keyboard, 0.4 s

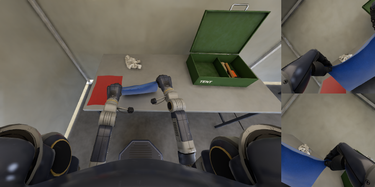R 118 495 422, -13 73 68, -14 -69 71, 0, tips 13 40 125, 20 51 126, 4 50 127, -13 47 121, -27 49 109. L -132 498 359, 1 73 68, 0 68 -73, 0, tips 14 -42 125, 21 -52 126, 4 -50 126, -13 -47 122, -27 -49 109. Base. Head 0 57. Camera 724, 0 84 54, 100 0 0

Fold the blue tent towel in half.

R> a2 r47 w27 i1 q4 L> d6 r48 w1 i1 q2
